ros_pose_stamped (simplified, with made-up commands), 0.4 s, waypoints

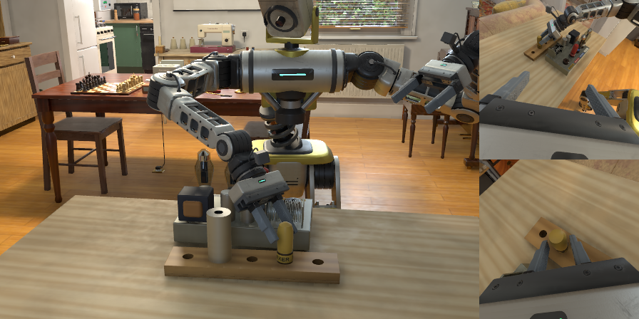R 662 -52 901, 55 47 -70, 65 -76 0, 40. L 406 256 1107, 31 -77 -56, -93 -37 0, 110. Camera 1592 -98 1355, -95 -4 -31, -3 100 -1
right_pose: {position: {x: 0.6618, y: -0.0519, z: 0.9009}, orientation: {x: -0.864, y: -0.319, z: -0.366, w: 0.134}}
right_gripper: {position: 0.0405}
left_pose: {position: {x: 0.4056, y: 0.2564, z: 1.1068}, orientation: {x: 0.730, y: -0.496, z: 0.390, w: 0.264}}
left_gripper: {position: 0.1100}

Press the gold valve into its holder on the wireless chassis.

right_pose: {position: {x: 0.6711, y: -0.0447, z: 0.8897}, orientation: {x: -0.863, y: -0.318, z: -0.369, w: 0.135}}
left_pose: {position: {x: 0.4056, y: 0.2563, z: 1.1068}, orientation: {x: 0.730, y: -0.496, z: 0.390, w: 0.264}}
